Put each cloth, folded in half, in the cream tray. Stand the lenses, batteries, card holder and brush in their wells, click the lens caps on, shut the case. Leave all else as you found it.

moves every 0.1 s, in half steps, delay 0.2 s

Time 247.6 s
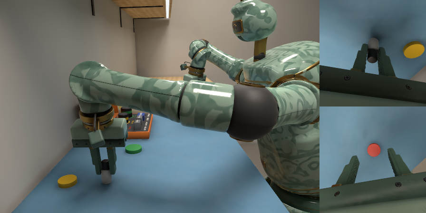C515 R533566508485598514567500574060e556507571 L466575375501598520400500504022e534530341

hold
L501474502
L502448503
L503436508
L504438512
L506452523
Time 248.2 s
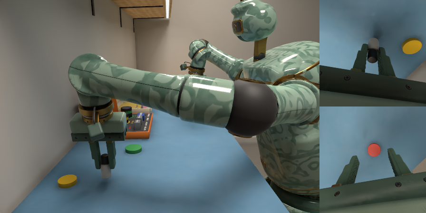C515 R533566508485598514567500574060e556507571 L467570375501598521400500504022e533527342

L508468536
L510480554
L512482567
L515484582
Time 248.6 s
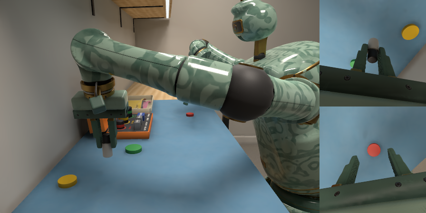C515 R533566508485598514567500574060e556507571 L467559380501598520400500504022e532522344

L515486592
L515488599
L517490602
L517492605
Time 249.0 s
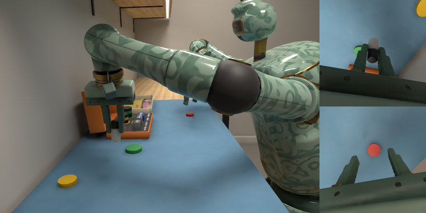C515 R533566508485598514567500574060e556507571 L470556397501598520400500504022e528521349

L517494605501500502500
L515494602
L513496596
L511496590
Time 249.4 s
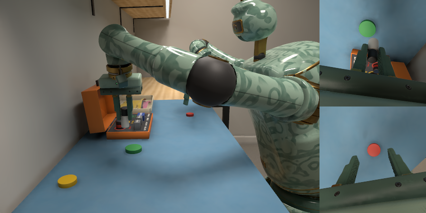C515 R533566508485598514567500574060e556507571 L473555420501598520400500504022e522520360

L510498585
L512500584
L510500585
L509500586
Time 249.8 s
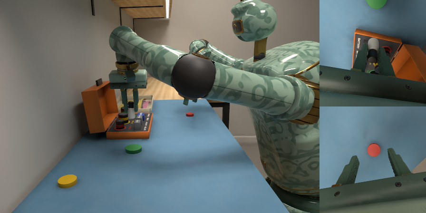C515 R533566508485598514567500574060e556507571 L475554439501598520400500504022e516519373

L512500587
L512500587
L510500585
L509500584
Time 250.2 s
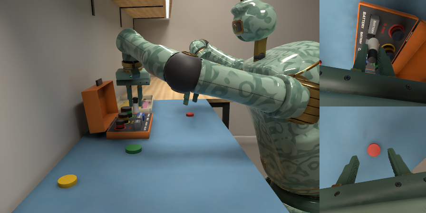C515 R533566508485598514567500574060e556507571 L477555458501598520400501504022e513518388

L508500582
L508502582
L507506580
L503522568
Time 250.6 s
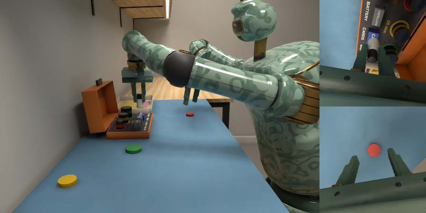C515 R533566508485598514567500574060e556507571 L479555476502598520400501504022e514518405

L502538552502500503500
L501546529e495538521
L501542509
L502524499
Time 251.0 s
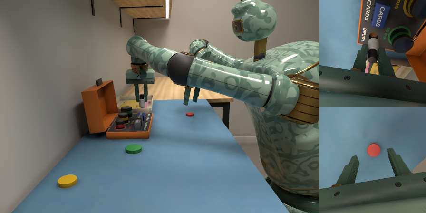C515 R533566508485598514567500574060e556507571 L480560491501598520400500504022e517520420

hold
hold
hold
L500502500
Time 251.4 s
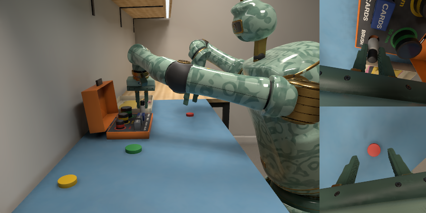C515 R533566508485598514567500574060e556507571 L480566492501598521400500504022e515525420

L500504500
L500504500
L499504498
L500504500
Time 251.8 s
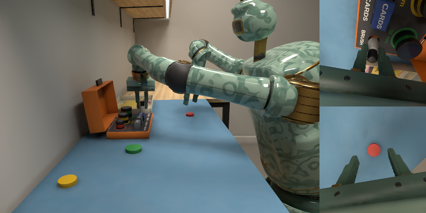C515 R533566508485598514567500574060e556507571 L480566493501598521400500504022e515525420

L500502500
L500502500
L502504499
L502508499
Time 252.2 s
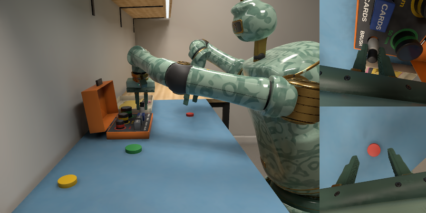C515 R533566508485598514567500574060e556507571 L479568493501598521400500504022e515526420

L502510499
hold
hold
hold
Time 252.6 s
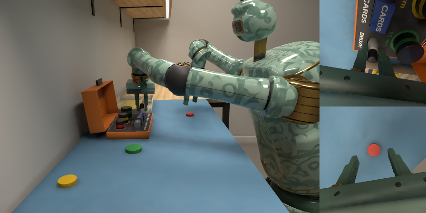C515 R533566508485598514567500574060e556507571 L479569492501598521400500504022e515527420

L503500501
L501504502
L500508500
L502510499
L502510499
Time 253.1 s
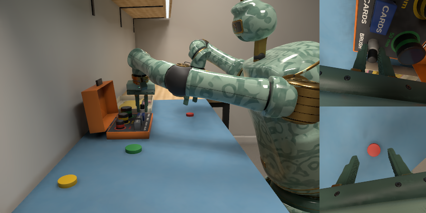C515 R533566508485598514567500574060e556507571 L479570493501598521400500504022e515527420

L503510501
L503508501
L502506499
hold
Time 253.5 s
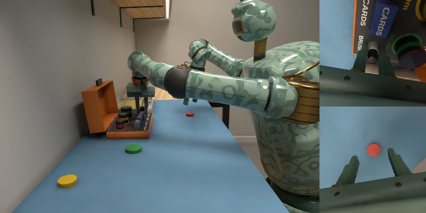C515 R533566508485598514567500574060e556507571 L480573493501598521400500504022e514529419

hold
hold
L500500500500500500509
hold
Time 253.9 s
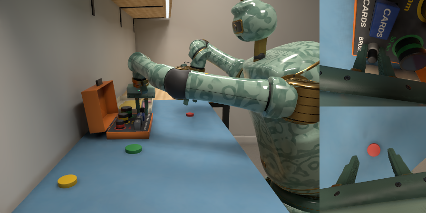C515 R533566508485598514567500574060e556507571 L480573493501598521400500504022e514529419

L500500500500500500511
hold
L503498501
hold
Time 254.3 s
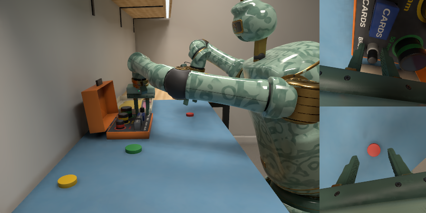C515 R533566508485598514567500574060e556507571 L479574493501598521400500504033e514529419

hold
hold
L501472497
L501444497500500500504
L501434494498504501500
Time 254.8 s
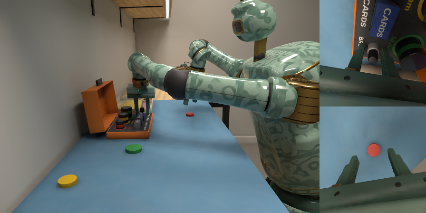C515 R533566508485598514567500574060e556507571 L480574493501598521400500504033e514529419

L502442489496510501503
L501462477492518503500
L500478466491526504504
L500486454488530504500
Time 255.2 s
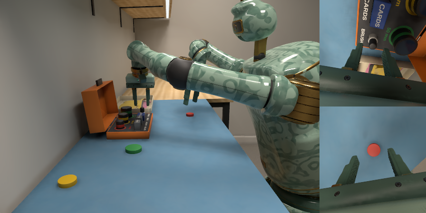C515 R533566508485598514567500574060e556507571 L479561491501598520400500507040e516522421

L500490444488532504503
L501492438488532504500
L501492431488532504504
L500492430488532504500
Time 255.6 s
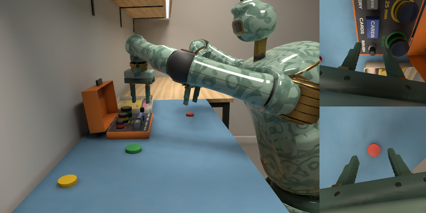C515 R533566508485598514567500574060e556507571 L479558482501599512404498529047e516517415

L501494428488532504503
L501496428488530504500
L501498431488530504500
L499498435489532505500
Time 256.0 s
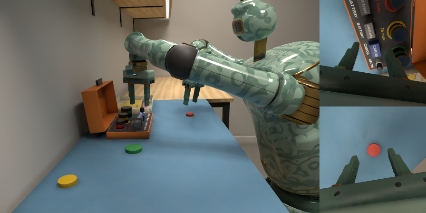C515 R533566508485598514567500574060e556507571 L479557467499600504414498551054e515513404

L498498441492532506505
L499498442492532506500e505498448
L501500441493530507500
L501502441494530509500
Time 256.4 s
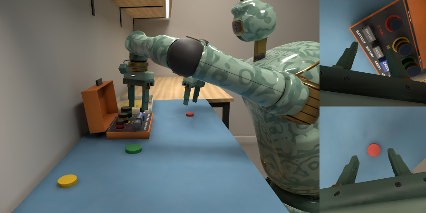C515 R533566508485598514567500574060e556507571 L479557453495600497429498570059e516510392

L498502441494532509504
L499504442494532509500
L500506444494532509500
L500508447494532509500
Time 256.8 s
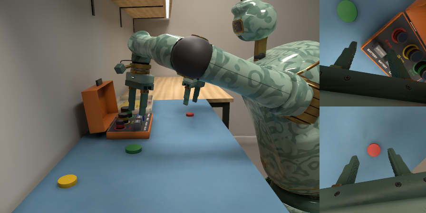C515 R533566508485598514567500574060e556507571 L479557441487599495447497585063e518510380

L499508450494532509504
L499510452496530508500
L498514455495530506500
L497524461495526506500
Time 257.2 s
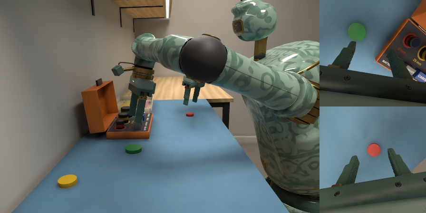C515 R533566508485598514567500574060e556507571 L478559429479598496470498595067e522510367

L497534468496520505500
L500542478498512504500
L498542487
L501528494
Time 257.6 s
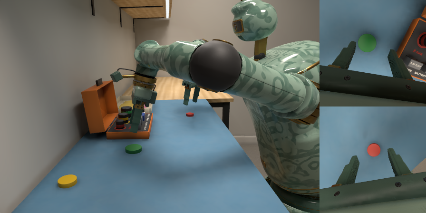C515 R533566508485598514567500574060e556507571 L477565421473596497489500599067e525514358

hold
hold
hold
L500510500
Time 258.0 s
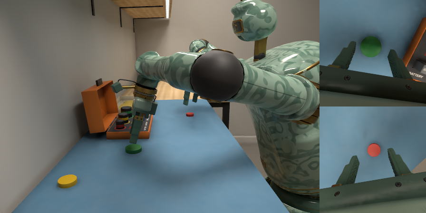C515 R533566508485598514567500574060e556507571 L477571419472596497490500600067e525517356

L502522499500500500496
L502530496
L502530496500500500496
L502524499
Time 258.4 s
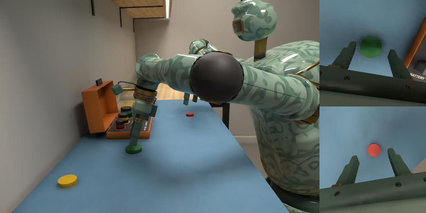C515 R533566508485598514567500574060e556507571 L477573419472596497490500600066e525518356

L503516501
L503508501
L500504500
hold
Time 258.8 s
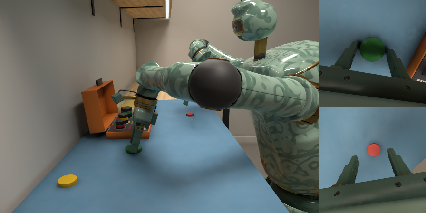C515 R533566508485598514567500574060e556507571 L477579418472596497490500600062e524521356

hold
hold
L503498501500500500472
hold
hold
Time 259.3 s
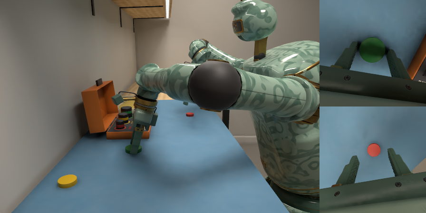C515 R533566508485598514567500574060e556507571 L477580418472596497490500600062e524521356

hold
hold
hold
L502474499
L500448500
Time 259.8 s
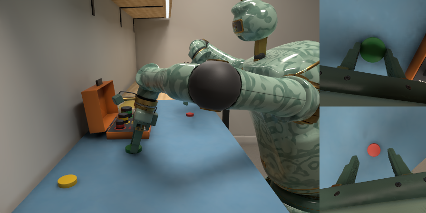C515 R533566508485598514567500574060e556507571 L477580418472596497490500600049e524521356

L501428502
L502424506
L497436514
L495452528
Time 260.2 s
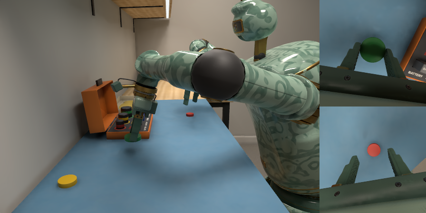C515 R533566508485598514567500574060e556507571 L477568419472596497490500600049e525517356

L488464550
L484470572
L482476590
L481480599
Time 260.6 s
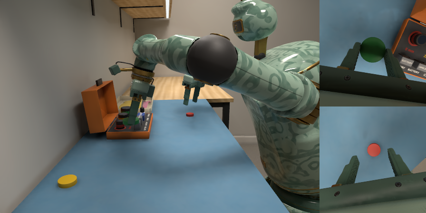C515 R533566508485598514567500574060e556507571 L475558427473596497491500600049e524510363

L480486597
L480492594
L482496590
L484500586
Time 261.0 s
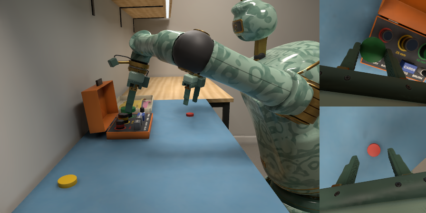C515 R533566508485598514567500574060e556507571 L471555447473596497490501600049e518507383

L484502586
L484502586
L485500583
L485502583
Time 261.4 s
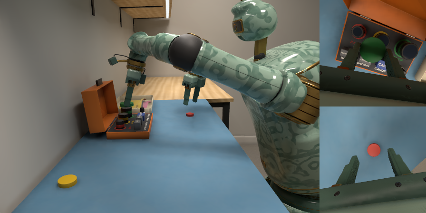C515 R533566508485598514567500574060e556507571 L467555466474596497490500600049e517508403

L485512583
L486520578
L493526549
L498530518
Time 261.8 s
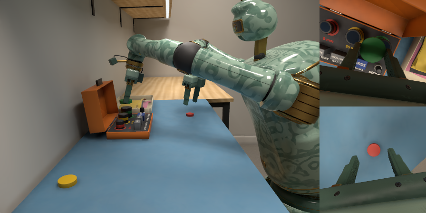C515 R533566508485598514567500574060e556507571 L464557484474596497491500600049e521512426

L497520499
L499506498
hold
hold
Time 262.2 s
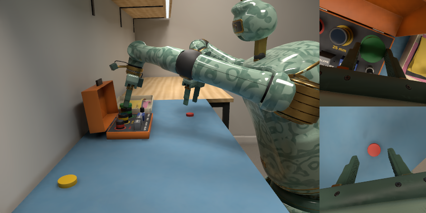C515 R533566508485598514567500574060e556507571 L463562488473596497490500600049e524518434

L500502500
L500504500
L500506500
L501506497
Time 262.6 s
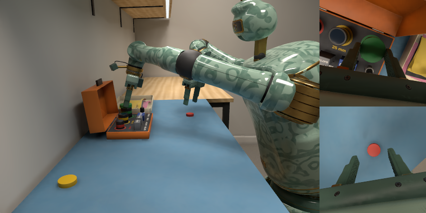C515 R533566508485598514567500574060e556507571 L463562488473596497491500600049e524518434

L502506499
L500508500
L500510500
L500506500
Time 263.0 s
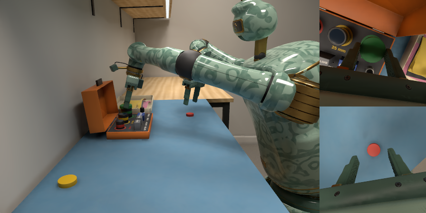C515 R533566508485598514567500574060e556507571 L463563488473596497490500600049e523518434

hold
hold
L502506499500500500500
L502508499
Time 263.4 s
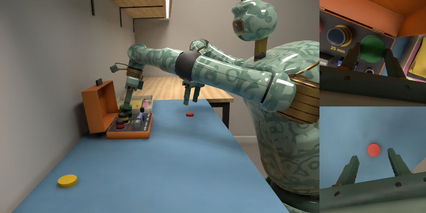C515 R533566508485598514567500574060e556507571 L463564488472596497490500600049e523519434

L500510500
L500512500
hold
L499512498
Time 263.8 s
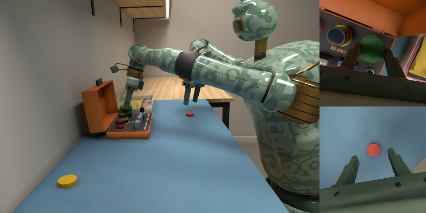C515 R533566508484598514567500574060e556507571 L463565488472596497490500600049e523519433

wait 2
L498516501
L497518499
L497520499
hold
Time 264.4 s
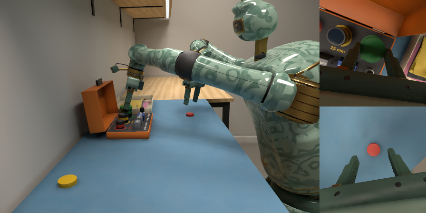C515 R533566508484598514567500574060e556507571 L463565488471596497490500600049e523519433

L497522499
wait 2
L497514499
L500508500
L500502500
L499498498
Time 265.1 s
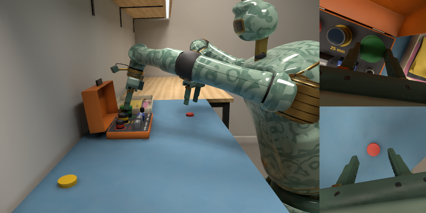C515 R533566508484598514567500574060e556507571 L463565488471596497490500600049e523519433

L499496498
L502492499
L503490501
hold
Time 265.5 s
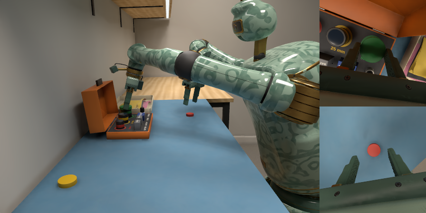C515 R533566508485598514567500574060e556507571 L463565488473596497490500600049e523519433

L500494500
hold
hold
L503498501
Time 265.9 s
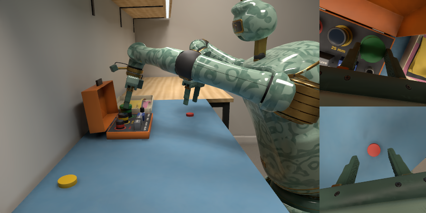C515 R533566508485598514567500574060e556507571 L463563488473596497491500600049e523518434

hold
L502498499
hold
L502500499
L502504499
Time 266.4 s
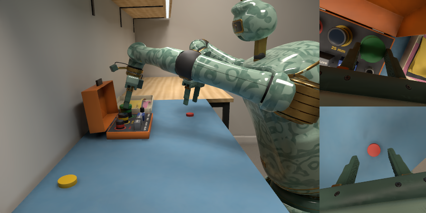C515 R533566508485598514567500574060e556507571 L463563488472596497491500600049e523518434

L502504499
L502504499
hold
L503498501
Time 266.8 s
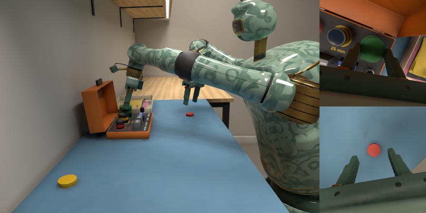C515 R533566508485598514567500574060e556507571 L463564488472596497490500600049e523518433

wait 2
L502498499500500500508
hold
L502500499500500500512
hold
